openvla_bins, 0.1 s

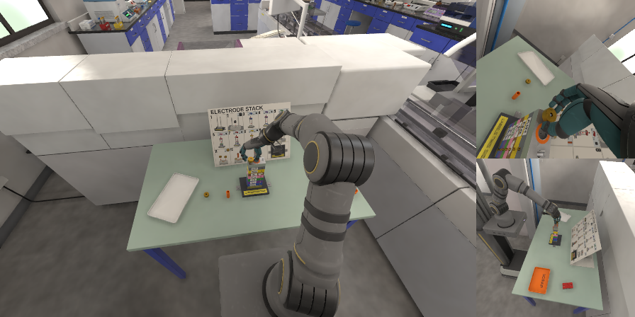R 51 0 746, 0 67 75, -97 -16 15, 27, tips 13 20 104, 21 60 105, 5 59 105. Base. Head -8 48. Camera 762, 0 -67 -74

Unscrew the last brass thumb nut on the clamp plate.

128 128 128 128 155 158 84 128 128 128 128 128 128 128 128 128 128 128 128 128 128
